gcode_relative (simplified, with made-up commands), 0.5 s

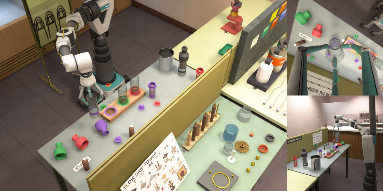R 630 -604 267, 0 0 -100, 0 100 0, 52, tips 0 -33 199, 27 15 199, -29 16 199. Base. Camera 1631 -1256 1546, -46 50 -73, 74 67 -1

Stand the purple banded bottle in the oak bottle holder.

G91 G1 X0.0 Y-2.2 Z-1.5 A0.1 B0.0 C0.0 S37.4
M100 (base) -19.0 26.0 0.0
